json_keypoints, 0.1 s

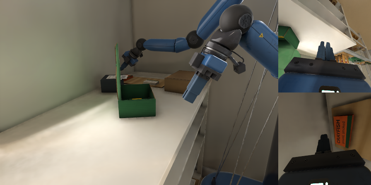R 711 -502 80, 63 -30 -72, -65 31 -70, 0. L 438 281 154, 48 4 -88, 0 100 4, 6. Base. Camera 563 789 342, 3 -95 -32, -100 -2 -3
{"right": {"points": [635.5, -465.4, 165.9, 717.5, -504.7, 86.9, 704.6, -498.5, 73.0]}, "left": {"points": [380.6, 276.9, 259.4, 437.9, 294.7, 154.6, 438.0, 268.3, 153.5]}, "base": [0.0, 0.0, 0.000]}

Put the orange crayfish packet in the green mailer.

{"right": {"points": [646.9, -469.8, 137.5, 728.6, -509.7, 58.6, 715.8, -503.5, 44.6]}, "left": {"points": [380.8, 276.8, 259.3, 438.1, 295.5, 154.6, 438.2, 267.3, 153.4]}, "base": [-0.1, 0.1, 0.000]}
